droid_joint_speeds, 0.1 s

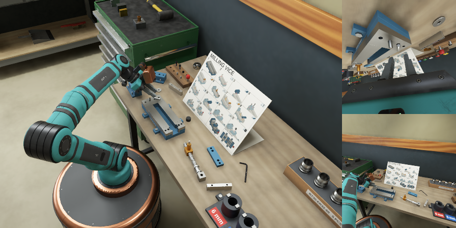R joints -45 -38 140 -49 74 92, 345 54 912, 60 -42 -68, 58 82 0, 27. Camera -142 -941 1842, 36 62 -70, 87 -50 1

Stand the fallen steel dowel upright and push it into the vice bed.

[-0.01, 0.22, -0.04, 0.05, 0.23, 0.46, 0.75]
